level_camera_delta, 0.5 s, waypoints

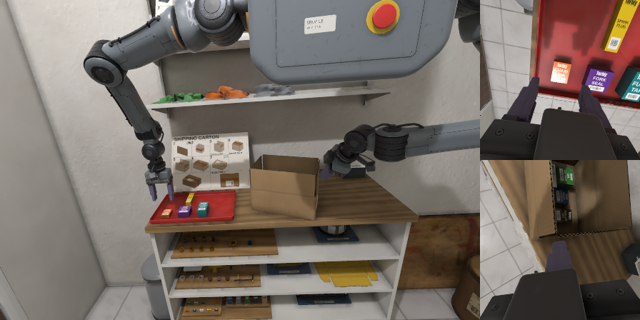R 281 353 756, -27 78 56, 26 -50 83, 0. L -357 451 855, 0 100 0, 100 0 -3, 63. Base. Camera 545, -2 34 94, 100 7 0

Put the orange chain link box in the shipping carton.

R500500500500500500501 L501573500500500500500 B500500500
